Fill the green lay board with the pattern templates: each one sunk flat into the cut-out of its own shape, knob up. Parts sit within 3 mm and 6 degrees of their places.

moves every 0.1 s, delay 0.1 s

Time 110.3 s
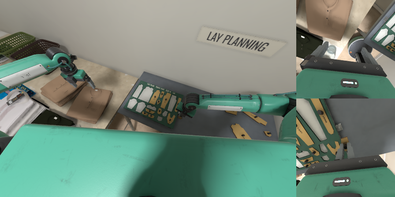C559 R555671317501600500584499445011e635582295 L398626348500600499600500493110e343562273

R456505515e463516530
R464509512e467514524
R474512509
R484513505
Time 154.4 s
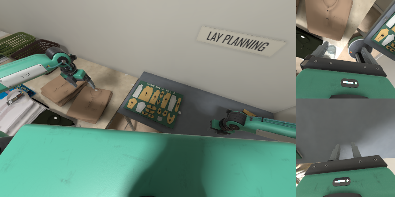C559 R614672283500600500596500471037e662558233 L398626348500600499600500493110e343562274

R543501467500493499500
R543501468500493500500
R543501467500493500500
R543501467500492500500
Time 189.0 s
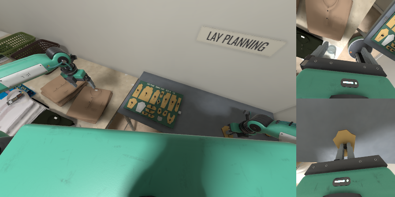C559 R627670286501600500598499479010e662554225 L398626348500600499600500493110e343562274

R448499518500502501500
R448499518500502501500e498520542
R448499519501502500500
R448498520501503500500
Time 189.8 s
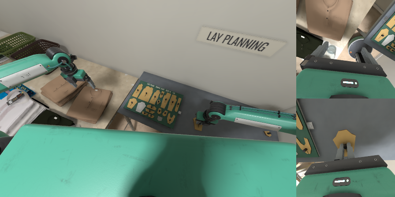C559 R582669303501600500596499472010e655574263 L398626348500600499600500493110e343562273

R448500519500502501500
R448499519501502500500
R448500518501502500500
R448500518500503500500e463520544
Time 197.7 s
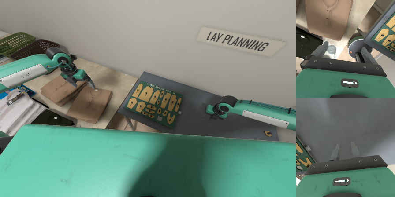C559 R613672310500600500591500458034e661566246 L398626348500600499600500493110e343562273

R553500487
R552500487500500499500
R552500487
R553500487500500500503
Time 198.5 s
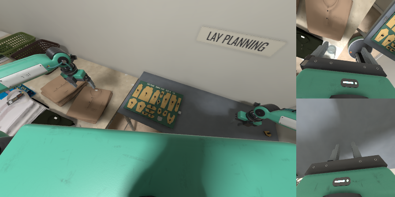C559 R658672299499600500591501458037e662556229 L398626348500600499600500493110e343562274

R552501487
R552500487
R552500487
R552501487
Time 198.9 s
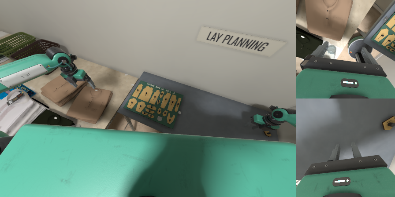C559 R681673294500600500591500458037e662556228 L398626348500600499600500493110e343562274

R552501487
R550501488500500499503
R545503488
R538504490e500510517
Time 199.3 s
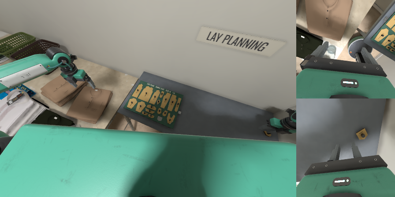C559 R704674289500600500591500458040e662560233 L398626348500600499600500493110e343562274

R527505493
R517504497
R508503496
R502500498
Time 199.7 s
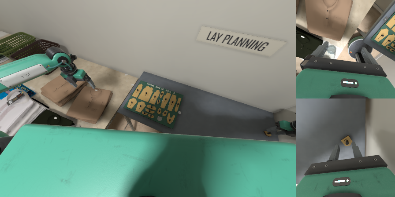C559 R714677286500600500591500458040e661563238 L398626348500600499600500493110e343562273

hold
hold
hold
hold
R498499499
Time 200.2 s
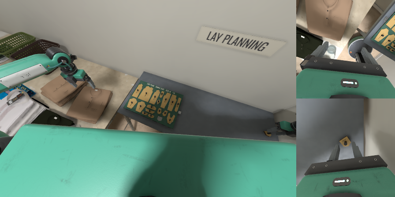C559 R715677286500600500591500458040e661563238 L398626348500600499600500493110e343562274

hold
R498498499
hold
hold
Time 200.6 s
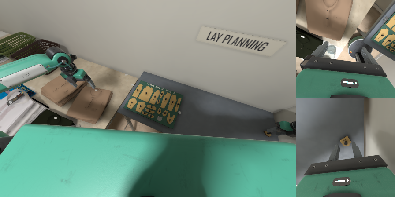C559 R714677286500600500591500458040e661562237 L398626348500600499600500493110e343562274

hold
R500505499
R500510499
R499512499
R499510499
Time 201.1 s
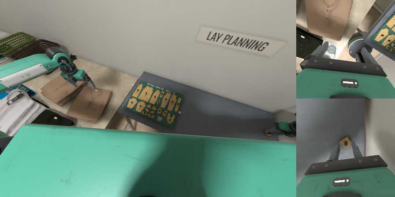C559 R714680286500600500591500458040e661565240 L398626348500600499600500493110e343562274

R500507499
R499504499
R499502499
hold
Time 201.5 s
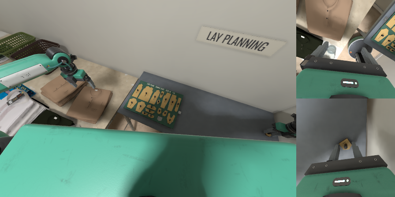C559 R714683286500600500591500458040e661567241 L398626348500600499600500493110e343562274

hold
R499498500500500500460
hold
hold
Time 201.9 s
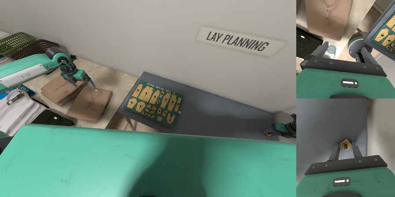C559 R714683286500600500591500458015e661567241 L398626348500600499600500493110e343562274

R499499499
hold
hold
R499488499
R498478499
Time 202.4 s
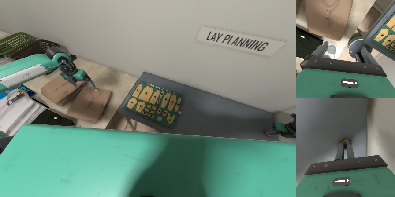C559 R714681286500600499591499458011e661566240 L398626348500600499600500493110e343562273

R493475500
R485478501501501500500
R473483502
R463487504500502501500
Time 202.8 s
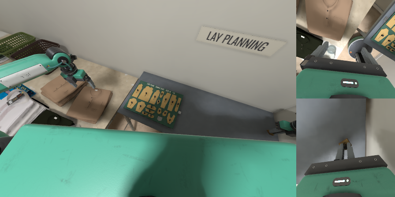C559 R708673287501600500590500457011e662558232 L398626348500600499600500493110e343562274

R453492506500503501500
R447495507500504500500
R444497508500504500500
R445497508500503501500
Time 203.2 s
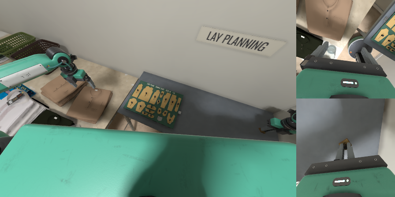C559 R689670290501600500588499453011e662554225 L398626348500600499600500493110e343562274

R445498507500503501500
R445498507500504501500
R444498507500504500500
R444498507500503500500
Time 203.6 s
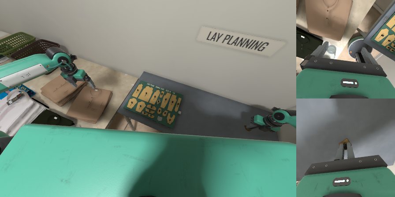C559 R666670293501600500586500449011e662553224 L398626348500600499600500493110e343562274

R445498507500503501500
R445498507500504501500
R444498507500504500500
R444499507500503500500
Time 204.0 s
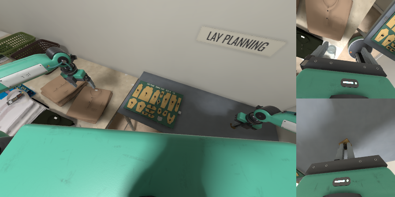C559 R641669297501600500583500444011e662556229 L398626348500600499600500493110e343562274

R445499507500503501500
R445499507500504501500e499513528
R445500507500504500500e497514534
R446499508500503500500
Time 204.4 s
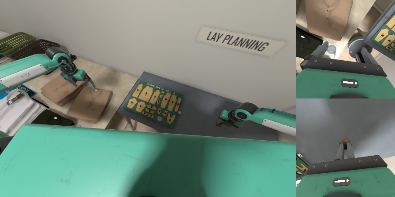C559 R617669300500600500580500440011e661562241 L398626348500600499600500493110e343562274

R444500506500503500500
R444500507500503501500
R445500507500504501500
R445500507500504500500
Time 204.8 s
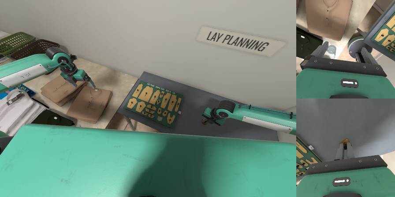C559 R594669304500600500577500436011e657572257 L398626348500600499600500493110e343562273

R445500507500503500500e479524546
R444501506500503500500e475524547
R445501507500503500500e471526545
R445501507500503501500e468525543
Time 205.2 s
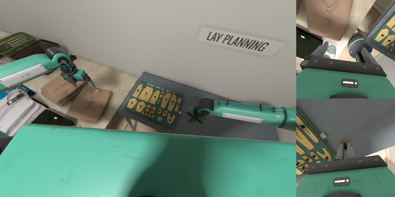C559 R567670308501600500573499432011e647583276 L398626348500600499600500493110e343562273

R446501506500504501500e465524541
R445501506501504500500e460525540
R445501507501503500500e457524537
R447502507500503500500e456522533
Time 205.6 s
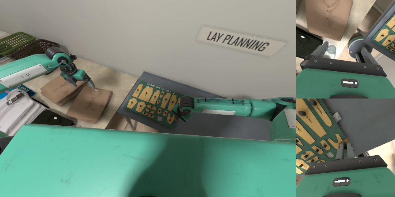C559 R543671311501600500570500428011e630593294 L398626348500600499600500493110e343562273

R452505506500503501500e458520527
R459508505500502501500e463517520
R472511503
R483513501501501500500
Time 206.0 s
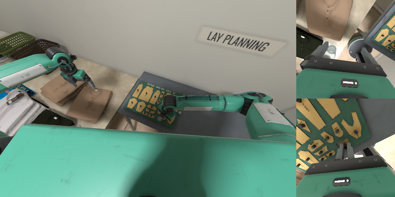C559 R526674314501600500567499426011e615601303 L398626348500600499600500493110e344561273

R493512500501501500500
R499509499
R501505499
hold
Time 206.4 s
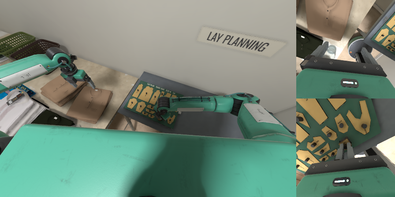C559 R523679314501600500566500425011e612604303 L398626348500600499600500493110e344562273

hold
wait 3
R502499499
hold
R502500499
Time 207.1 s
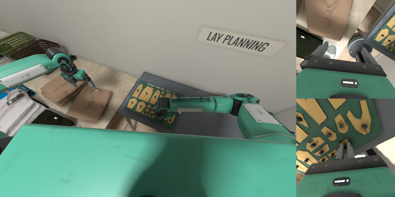C559 R523679314501600500567500425011e612604302 L398626348500600499600500493110e344562273

hold
hold
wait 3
R501501499
R501502499
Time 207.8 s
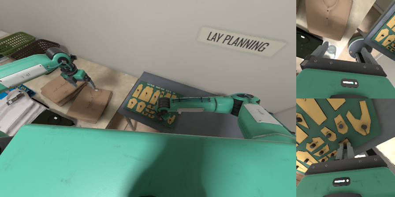C559 R524680314501600500566500425011e613604302 L398626348500600499600500493110e344562273

R500504499
R500504499
R501504499
R501504499
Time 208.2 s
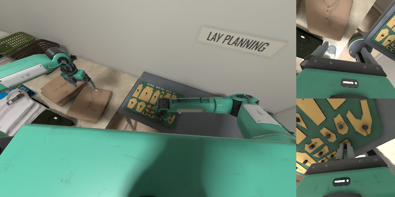C559 R523681314501600500566500425011e612605302 L398626348500600499600500493110e344562273

hold
hold
R501500499500500500517
hold
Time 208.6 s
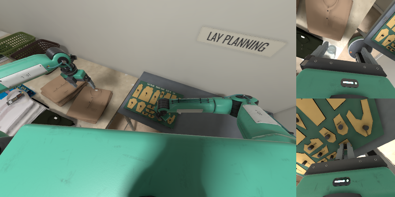C559 R523682314501600500567500425025e612605302 L398626348500600499600500493110e344562273

hold
hold
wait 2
R501491499
R502482499e503491505
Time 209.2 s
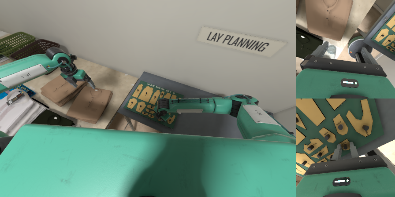C559 R524681314501600500567499425028e612605302 L398626348500600499600500493110e344562273

R507478499500499500500e508487504
R514478499500498500507e514485500
R524477499500497500500e523482494
R534477499500496500515e531478489
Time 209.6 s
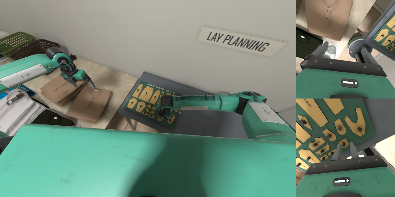C559 R529671314501600500569500427035e619598301 L398626348500600499600500493110e344562273

R543476499500495500500e538474483
R549475499500495500507e542471476
R551474499500494500500e542469471
R551475499500494500508e539467469
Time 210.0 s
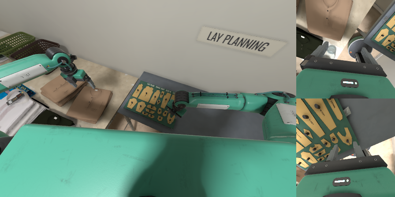C559 R552659314500600501575500434057e636586291 L398626348500600499600500493110e343562273

R550476499500494500500
R550476499499494500507
R551477499499494500500
R550478499500494500508
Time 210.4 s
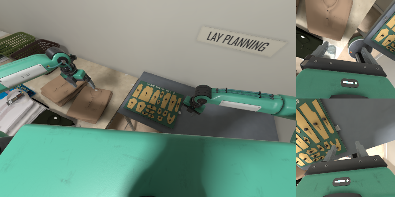C559 R573649314500600500581500441072e651573274 L398626348500600499600500493110e343562273

R544481499500495500500
R537485498500496500507
R527489499500497500500
R517493500500498499500
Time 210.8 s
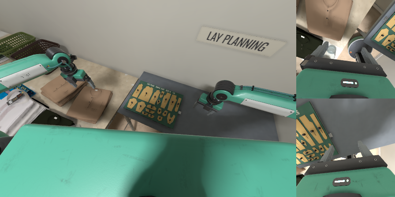C559 R587643314499600500584501446079e658565259 L398626348500600499600500493110e343562274

R508496500
hold
hold
hold
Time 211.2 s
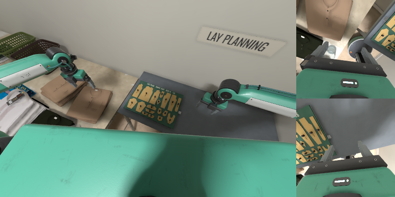C559 R589642314500600500584500446079e658564258 L398626348500600499600500493110e343562273

hold
hold
hold
hold
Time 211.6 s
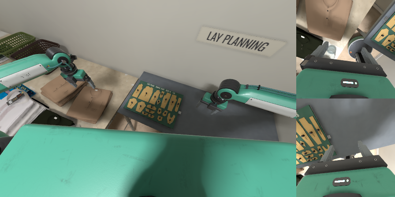C559 R589643314500600500584500446079e658564258 L398626348500600499600500493110e343562273

hold
hold
hold
hold
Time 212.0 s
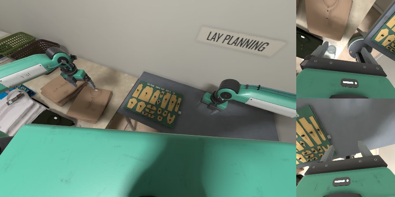C559 R589643314500600500584500446079e658564258 L398626348500600499600500493110e343562273

done
